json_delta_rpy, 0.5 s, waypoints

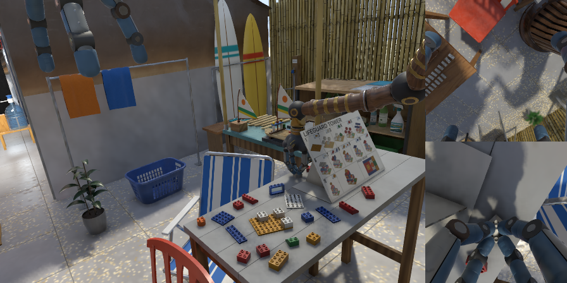R 673 -461 37, 0 0 -100, 91 -42 0, 13, tips 0 -15 180, 17 0 180, 0 18 180, -17 0 180. L 368 478 634, 0 0 -100, 0 -100 0, 195, tips 0 110 179, 110 0 179, 0 -110 179, -110 0 179. Base. Camera -65 572 642, 75 -57 -33, -63 -77 -10

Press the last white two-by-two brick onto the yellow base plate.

{"right": {"position": {"x": -0.2, "y": 0.0, "z": -1.8}, "rotation": {"roll": 0.0, "pitch": 0.1, "yaw": 0.0}, "grip": 0.00, "thumb": {"thumb_x": 0.0, "thumb_y": 8.3, "thumb_z": -5.5}, "index": {"index_x": -13.0, "index_y": 0.9, "index_z": -8.7}, "middle": {"middle_x": 0.2, "middle_y": -12.9, "middle_z": -8.4}, "ring": {"ring_x": 14.0, "ring_y": -0.1, "ring_z": -8.7}}, "left": {"position": {"x": 0.5, "y": -0.2, "z": -0.1}}, "base": {"forward": 0.2, "left": 0.0, "turn_left": 0.0}}
